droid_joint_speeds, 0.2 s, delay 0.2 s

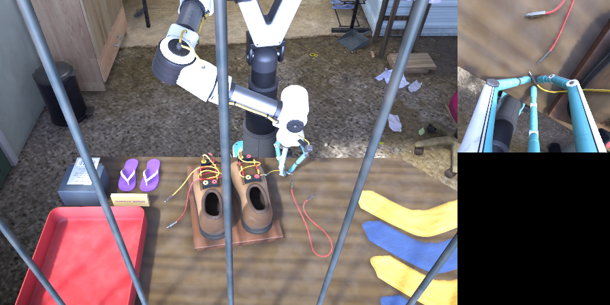R joints 87 24 -113 98 -97 66 -9, 433 -9 812, 0 0 -100, -7 -100 0, 16, tips 0 -14 200, 12 8 199, -13 7 199. Torso joints 398. Base. Camera 1298 -304 1835, -69 8 -72, 14 99 -2

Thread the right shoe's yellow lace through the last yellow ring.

[0.00, 0.00, 0.00, 0.00, 0.00, 0.00, 0.00, 0.94, 0.000, 0.027, -0.001, -0.021, -0.016, -0.001, 0.016, -0.010, 0.000, 0.000, 0.000, 0.000, 0.00]
